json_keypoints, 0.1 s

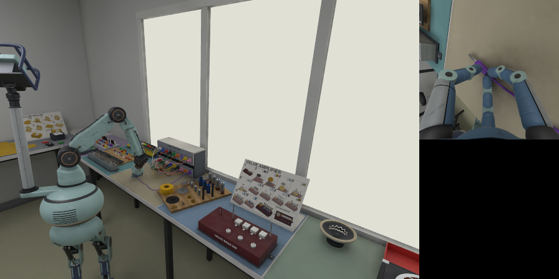R 231 -350 13, 56 25 -79, -73 -31 -61, 12, tips 0 -25 147, 9 1 143, -9 1 143. Base. Camera -1489 -475 857, 92 -25 -31, -26 -97 2
{"arm": {"points": [163.5, -379.8, 107.7, 242.5, -345.1, 22.7, 219.4, -355.0, 3.2], "thumb": [0.0, -24.5, 146.6], "index": [8.6, 0.6, 143.4], "middle": [-8.6, 0.6, 143.4]}, "base": [0.0, 0.0, 0.000]}

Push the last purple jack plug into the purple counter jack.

{"arm": {"points": [161.3, -381.4, 118.7, 236.5, -349.8, 30.1, 221.9, -355.8, 17.8], "index": [-4.6, -0.4, 136.7], "middle": [4.7, -0.9, 136.7]}, "base": [0.1, -0.1, 0.000]}
